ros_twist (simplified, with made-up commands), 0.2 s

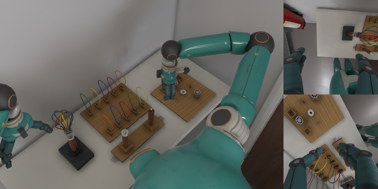R 359 -347 164, 1 1 -100, -83 55 0, 42, tips 0 -30 146, 12 29 146, -12 29 147. L 430 209 352, 2 1 -100, 0 -100 -1, 126, tips 0 75 145, 12 -74 147, -12 -74 147. Base. Camera -105 275 1155, 42 -43 -80, -72 -70 0

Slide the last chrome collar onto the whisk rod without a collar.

right_twist: {linear: {x: 0.009, y: -0.198, z: -0.109}, angular: {x: -0.04, y: 0.01, z: -0.14}}
right_gripper: {position: 0.042}
right_thumb: {thumb_x: 0.000, thumb_y: 0.000, thumb_z: 0.000}
right_index: {index_x: 0.000, index_y: 0.000, index_z: 0.000}
right_middle: {middle_x: 0.000, middle_y: 0.000, middle_z: 0.000}
left_twist: {linear: {x: 0.000, y: 0.000, z: 0.000}, angular: {x: 0.00, y: 0.00, z: 0.00}}
left_gripper: {position: 0.126}
left_thumb: {thumb_x: 0.000, thumb_y: 0.000, thumb_z: 0.000}
left_index: {index_x: 0.000, index_y: 0.000, index_z: 0.000}
left_middle: {middle_x: 0.000, middle_y: 0.000, middle_z: 0.000}
cmd_vel: {linear: {x: 0.000, y: 0.000}, angular: {z: 0.00}}
